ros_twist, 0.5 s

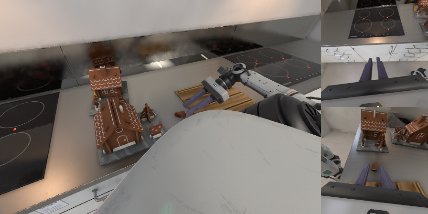R 255 -515 37, 53 61 -59, 76 -65 0, 38. L 394 411 245, 56 -26 -79, -43 -90 -1, 17. Base. Head -57 42. Camera 116 -70 457, 40 -62 -68, -84 -55 0

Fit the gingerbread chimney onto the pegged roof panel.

right_twist: {linear: {x: 0.010, y: 0.008, z: -0.044}, angular: {x: 0.00, y: 0.00, z: 0.00}}
right_gripper: {position: 0.038}
left_twist: {linear: {x: 0.000, y: 0.000, z: 0.000}, angular: {x: 0.00, y: 0.00, z: 0.00}}
left_gripper: {position: 0.017}
cmd_vel: {linear: {x: 0.000, y: 0.000}, angular: {z: 0.000}}
head: {pan: 0.00, tilt: 0.00}
